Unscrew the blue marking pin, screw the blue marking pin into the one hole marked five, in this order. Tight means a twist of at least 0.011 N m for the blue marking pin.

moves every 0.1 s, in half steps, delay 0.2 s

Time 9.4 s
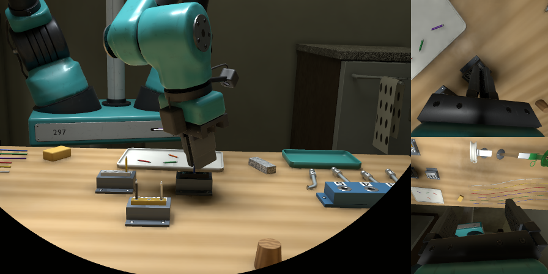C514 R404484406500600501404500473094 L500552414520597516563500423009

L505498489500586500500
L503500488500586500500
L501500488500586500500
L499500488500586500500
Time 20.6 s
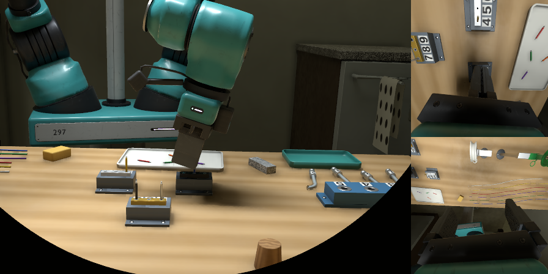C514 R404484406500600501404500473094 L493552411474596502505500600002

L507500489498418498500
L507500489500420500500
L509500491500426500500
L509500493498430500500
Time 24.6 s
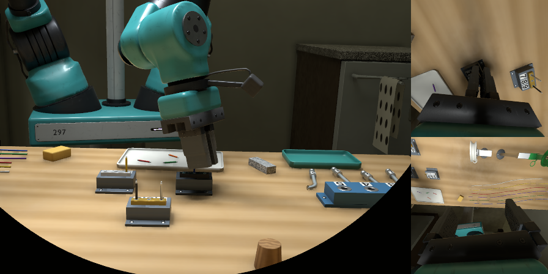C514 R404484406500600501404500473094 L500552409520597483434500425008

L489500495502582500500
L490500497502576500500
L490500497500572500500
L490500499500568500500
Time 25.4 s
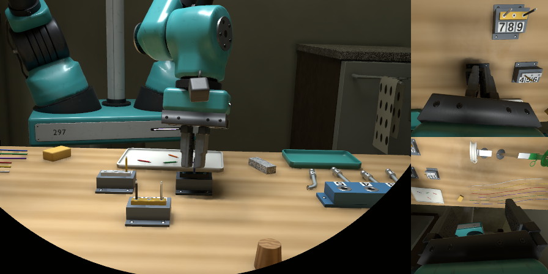C514 R404484406500600501404500473094 L496552407494597475403500523008

L493500507500572500500
L493500507500576500500
L493500507500580500500
L493500509500582500500
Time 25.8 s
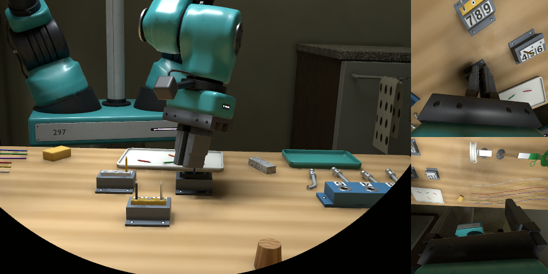C514 R404484406500600500404500473094 L494552408482597481427500569008

L495500513502586500500
L497500512502588498500
L499500510500586500500
L501500510500584500500
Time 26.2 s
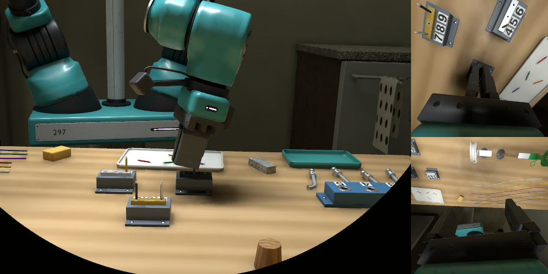C514 R404484406500600500404500473094 L493552411475597497490500599008

L503502510500578500500
L503500508500556500500
L503502506500534500500
L500500502500514500500
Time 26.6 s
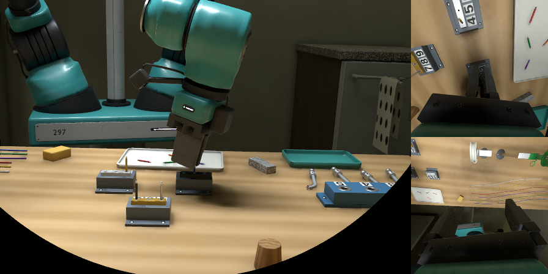C514 R404484406500600500404500473094 L493552413477597510543501590008

L500500500500504500500
hold
hold
L500500498500488500492
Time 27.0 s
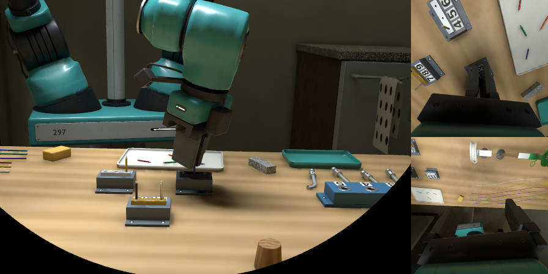C514 R404484406500600501404500473094 L493552414479597514557501582008

L498500496500472500500
L497500492500446500500
L497500488500426500500
L499500486500416500500
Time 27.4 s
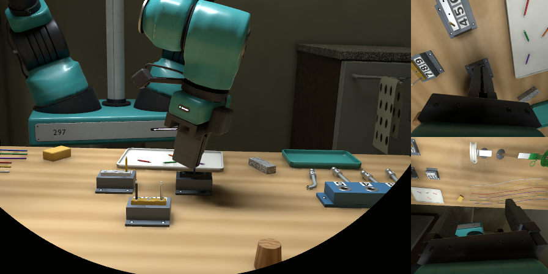C514 R404484406500600501404500473094 L493552413477597511544501590002

L501500486500414500500
L503498486498414500500
L505498485498414498500
L507498487498418500500
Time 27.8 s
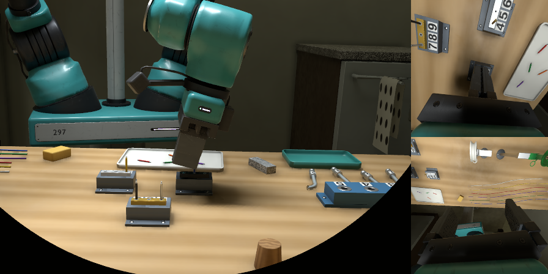C514 R404484406500600501404500473094 L493552410475597496481500598002

L507498489498422500500
L507498489500424500500
L509498491500430500500
L509498493498432500500
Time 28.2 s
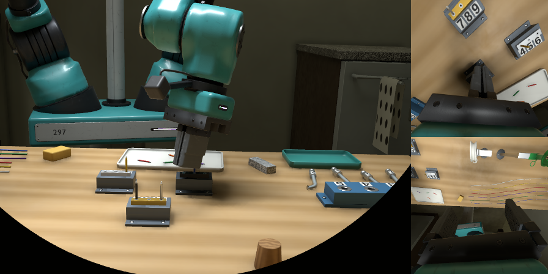C514 R404484406500600501404500473094 L494552408482597482428500569002

L510498495498432498500
L510498495498430498500
L510498497498432500500
L510498499498432500500
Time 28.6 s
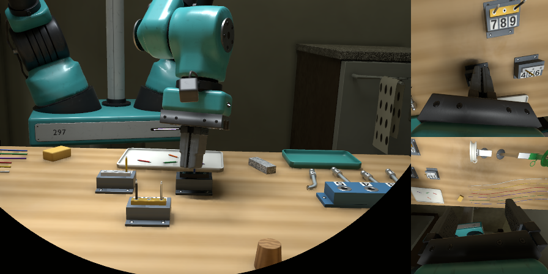C514 R404484406500600501404500473094 L496552407496597475401501517002

L510498501500430500500
L510498501500424500500
L510498503500418500500
L511498505498416500500
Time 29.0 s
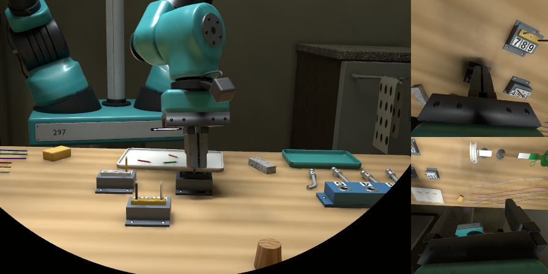C514 R404484406500600501404500473094 L498552407510597477407501464002

L509498507498414500500
L507500509498414500500
L505500510498412500500
L503500510500414500500
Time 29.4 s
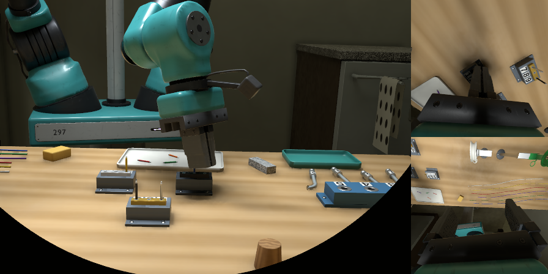C514 R404484406500600501404500473094 L500552409522597487447500415002

L501500512500414500500
L499500512498412500500
L497500510498414500500
L495500511498412500500
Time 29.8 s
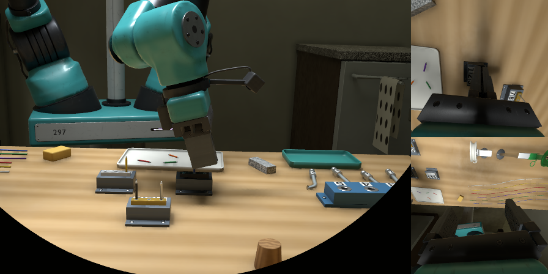C514 R404484406500600500404500473094 L501552412526597503509500400002

L493500509498420500500
L494500505498442502500
L496500502500468502500
L498500500500484500500
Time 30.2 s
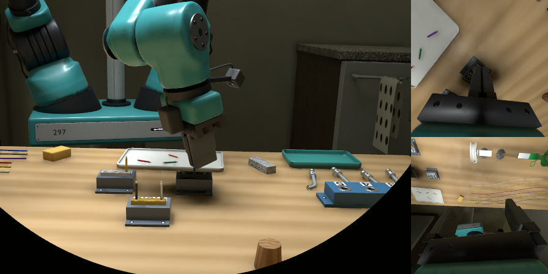C514 R404484406500600500404500473094 L500552414521597515558500419002

hold
hold
L500500500500500500500
hold
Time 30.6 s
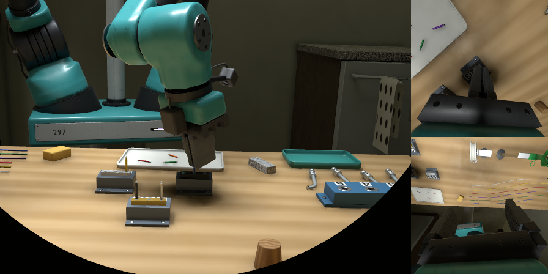C514 R404484406500600501404500473094 L500552414519597518567500425002

hold
hold
hold
hold
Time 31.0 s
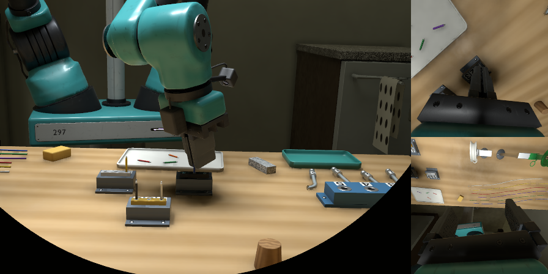C514 R404484406500600501404500473094 L500552414519596518567500426002

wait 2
L500500498498514500510
L500500496498530502507
L501500494500552502500
L505500491502574500500
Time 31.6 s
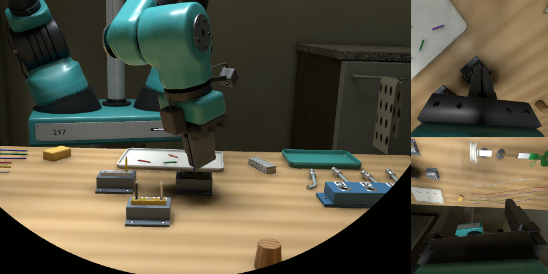C514 R404484406500600501404500473094 L500552414520597516564500423002

L505500489500584500500
L503500490500588500500
L501500490500586500500
L499500488500586500500
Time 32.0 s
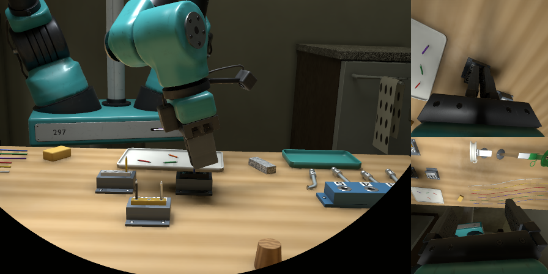C514 R404484406500600501404500473094 L501552412525597505518500402008

L497500488500586500500
L495500490500586500500
L493498491500584500500
L493500491500584500500
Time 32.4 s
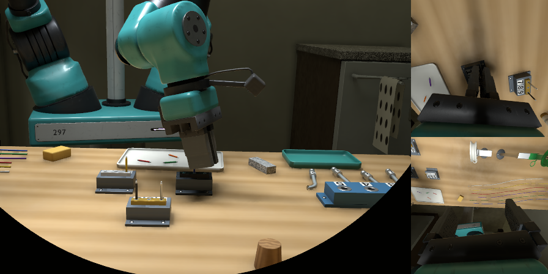C514 R404484406500600501404500473094 L500552409522597487447500415008

L491500493500584500500
L489500495500580500500
L490500497500576500500
L492500499502572500500
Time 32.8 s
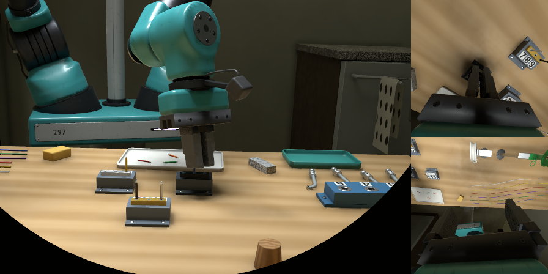C514 R404484406500600501404500473094 L498552407509597476407500464008

L490500499502570500500
L490500501500568500500
L490500503500568500500
L490500505502570500500
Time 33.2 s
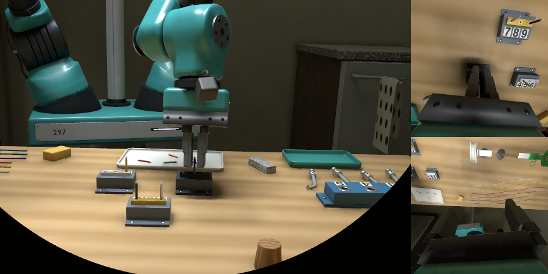C514 R404484406500600501404500473094 L496552407497597475401500511008

L492500505502570500500
L492500505500572500500
L493500507500574500500
L493500509502576500500
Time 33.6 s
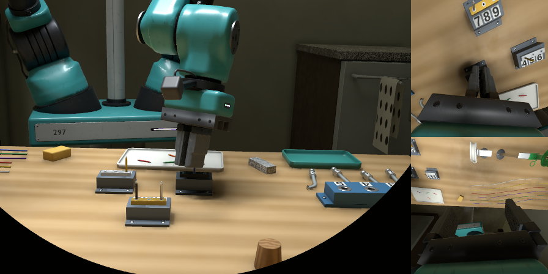C514 R404484406500600500404500473094 L494552408485597479419500559008

L495500509502582500500
L495500511500586500500
L497500512500586500500
L499500512502586500500
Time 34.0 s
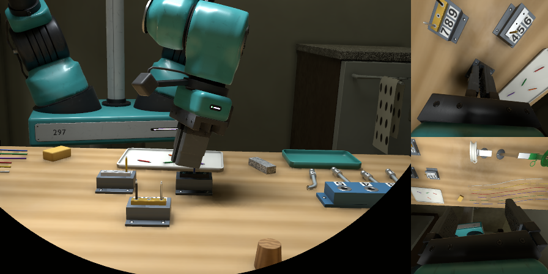C514 R404484406500600500404500473094 L493552410476597491466500594008

L503502512502584500500
L503502510500580500500
L503500506500558500500
L500500504502534500500
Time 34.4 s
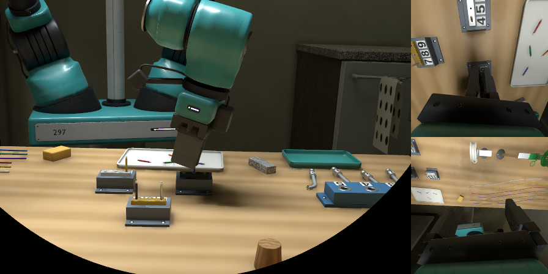C514 R404484406500600501404500473094 L493552412476597508530500595008

L502500502500514500500
hold
hold
hold
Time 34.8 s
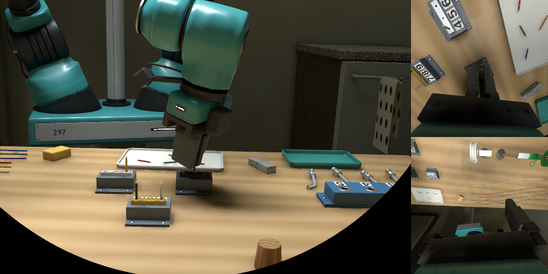C514 R404484406500600501404500473094 L493552413479597515557500582008

L498500498500488500492
L498500496500472500500
L497500494500448500500
L497500490500426500500
